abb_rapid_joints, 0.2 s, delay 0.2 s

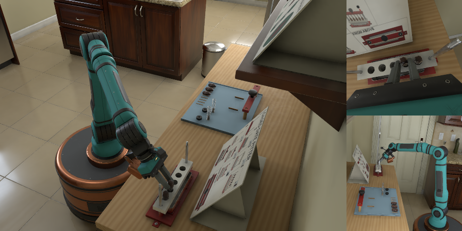R joints 26 8 96 31 52 123, 795 -250 100, 58 17 -80, 29 -96 0, 21. Base. Camera 1278 -783 948, -52 60 -61, 75 66 1
MoveAbsJ [25.5,7.6,95.7,31.1,51.7,123.5], vmax, fine, tool0;
g_MoveTo 20.8;
Set_base [0.0,0.0,0.0];

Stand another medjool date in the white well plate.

MoveAbsJ [25.6,7.7,96.9,31.7,50.5,122.6], vmax, fine, tool0;
g_MoveTo 17.8;
